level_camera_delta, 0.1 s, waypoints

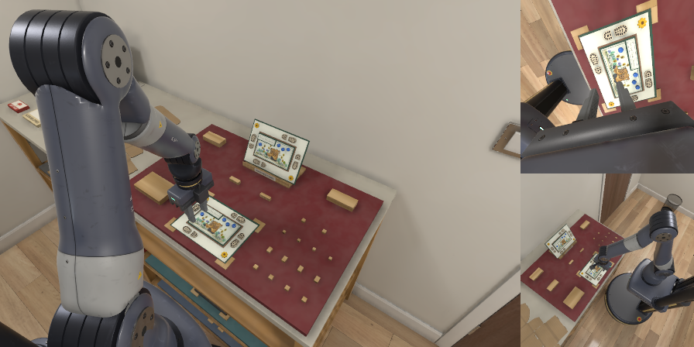R -178 642 522, 1 100 0, 60 -1 80, 35. Base. Camera 764, -1 69 72, 100 1 0

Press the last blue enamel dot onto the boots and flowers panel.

R437459488500499501545 B500500500
